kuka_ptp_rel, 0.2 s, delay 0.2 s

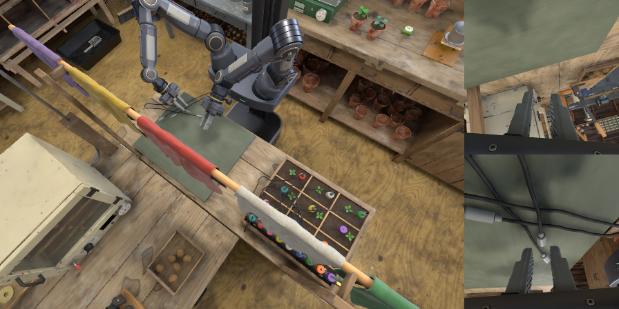R joints 40 38 39 105 -6 52 -100, 425 -151 54, -10 63 -77, -99 -15 0, 20. L joints -21 27 16 127 68 -50 -79, 486 63 153, 82 3 -56, 18 93 31, 19. Torso joints 507. Base. Camera 785 496 1018, -28 -26 -92, -59 81 -5

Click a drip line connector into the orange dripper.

R: PTP_REL {A1 -0.16, A2 0.58, A3 -0.30, A4 0.25, A5 -0.32, A6 -0.78, A7 -0.01}
